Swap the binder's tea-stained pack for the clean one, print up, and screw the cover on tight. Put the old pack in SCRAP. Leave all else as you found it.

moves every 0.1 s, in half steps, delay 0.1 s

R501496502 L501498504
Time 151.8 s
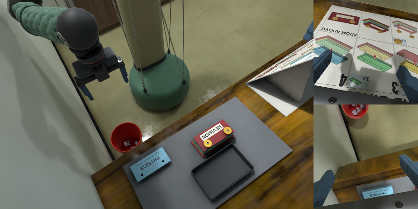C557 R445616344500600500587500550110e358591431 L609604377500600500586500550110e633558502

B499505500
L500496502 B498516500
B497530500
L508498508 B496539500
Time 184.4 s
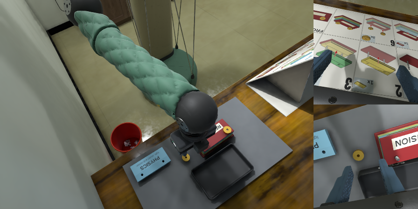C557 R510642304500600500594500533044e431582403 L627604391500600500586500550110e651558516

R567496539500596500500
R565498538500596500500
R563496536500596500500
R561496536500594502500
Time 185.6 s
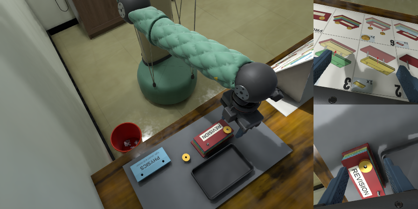C557 R540642319500600500540500408060e464594421 L628604391500600500586500550110e651558515

hold
R498496501500500500500
R496498501500508500484
R496500501500524500500
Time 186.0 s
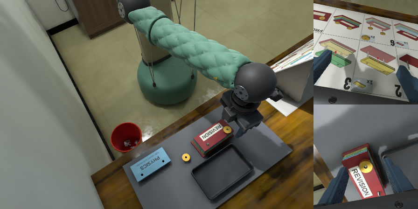C557 R540642319500600500540500408060e464594421 L628604391500600500586500550110e651558516

R494504501500544500500
R492506500500562500500
R491510502500568500500
R491512502500566500500e537496509
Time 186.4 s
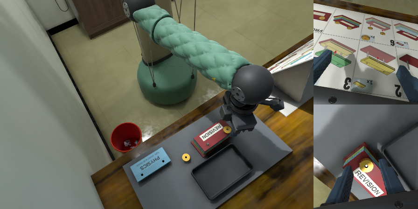C557 R539643318500600500505500400044e468595425 L628604391500600500586500550110e651558516

R493516502500552500500e528494503
R496522501500530500500
R496520501500514502500
R496510501
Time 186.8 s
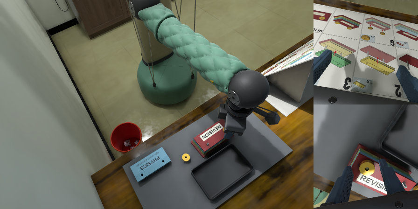C557 R538648319500600501472500404044e473596428 L628604391500600500586500550110e651558515

R498502501498500500472
hold
hold
hold
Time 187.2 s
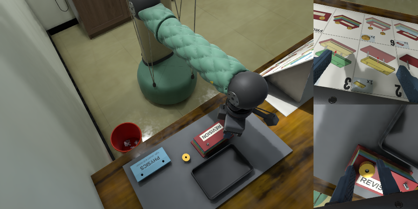C557 R538649319500600500472500404026e473597429 L628604391500600500586500550110e651558515

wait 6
R496500499
hold
hold
R496504499500496500500
R496506499500486500500
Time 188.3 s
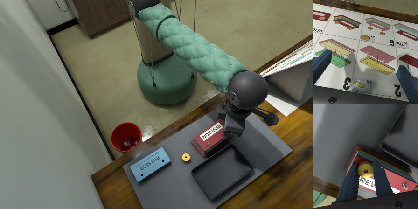C557 R538649319500600500473500404023e473596428 L628604391500600500586500550110e651558515

R496506499500450500500
R496506499500410500500
R494506499500390500500
R494506499500388500504e455478450
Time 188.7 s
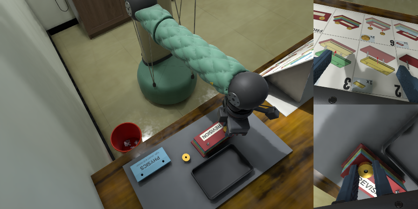C557 R538649319500600500507500400023e468596425 L628604391500600500586500550110e651558515

R494506499500384500500
R494504499500386500500
R495502497498386500500
R497502497498388500500
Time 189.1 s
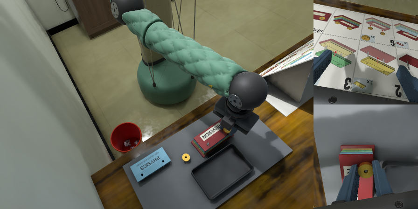C557 R538649319500600501578500438023e457593417 L628604391500600500586500550110e651558515

R497500497500388500500
R496500499500384500500
R496500499498386500500e476464453
R496500499498388500500
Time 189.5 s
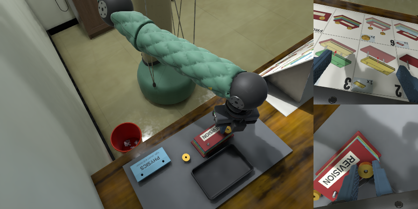C557 R538649319500600501599500516023e449588410 L628604391500600500586500550110e651558515

R496498499500386500500
R498498500500388500500
R498498500498386500500
R498500500498388500500
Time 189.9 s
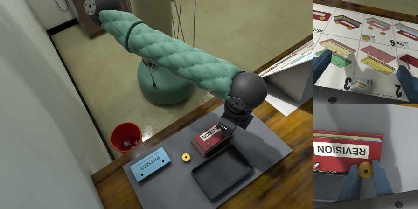C557 R538649319500600501555499583023e442581402 L628604391500600500586500550110e651558515

R498500500498386500500
R498500500498388500500
R498500501498388501500
R498500501498388501500
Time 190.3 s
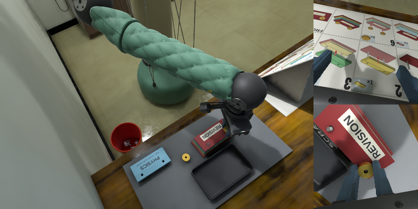C557 R538649318501600500476500597023e438575396 L628604391500600500586500550110e651558515

R498500501500388500500
R498500501500386500500
R497500503500388500500
R497500503500394500512
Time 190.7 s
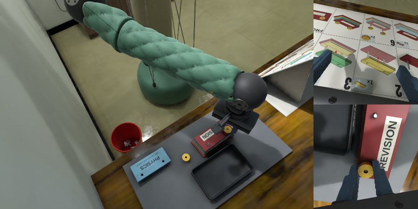C557 R538649318500600500408500540023e435567389 L628604391500600500586500550110e651558515

R497500503500432500500
hold
R500494502498496500500
R500494502498506500500
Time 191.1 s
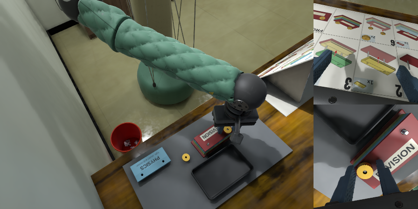C557 R538649318500600501400500500035e434565388 L628604391500600500586500550110e651558516

R498496501500546500500
R500498502500588500500
R500498502500608500500
R500498502500614500500
